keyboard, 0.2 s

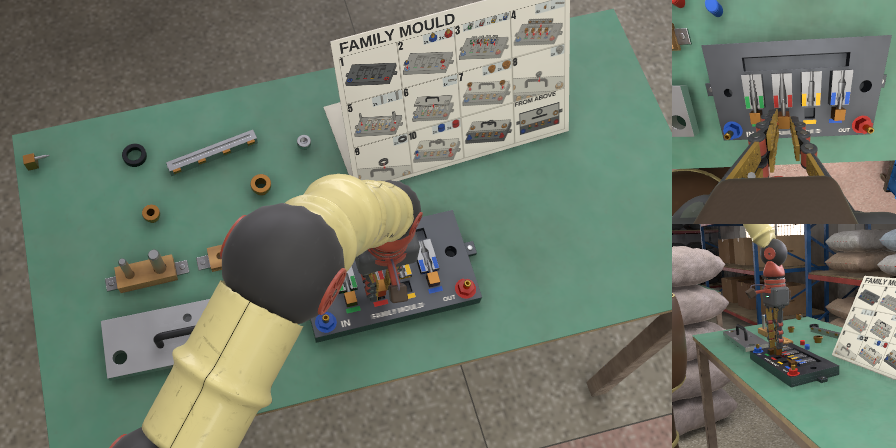R 80 1350 495, 0 100 -1, 97 0 24, 17. Base. Camera 1433, 1 91 41, 100 -1 0

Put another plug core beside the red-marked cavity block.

> d1 f9 w1 x8
